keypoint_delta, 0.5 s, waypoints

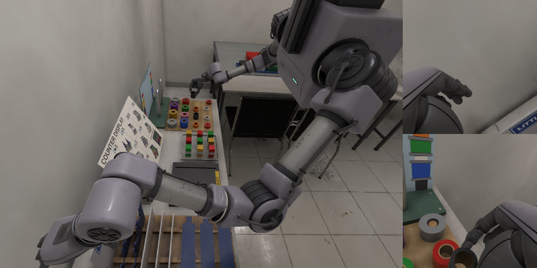R 0 712 1184, -25 94 -24, -65 2 76, 17, tips 14 24 124, 22 68 126, 5 44 66, -12 41 58, -27 39 53. L -218 487 158, 0 100 2, 100 0 2, 96, tips 15 12 123, 26 -105 124, 5 -106 125, -16 -106 122, -40 -102 103. Base. Camera 1633, 5 68 74, 100 -7 0

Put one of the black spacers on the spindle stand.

R414416484490500511509500488t502514497i499487497m500501497r500501498l500501498 L500500500
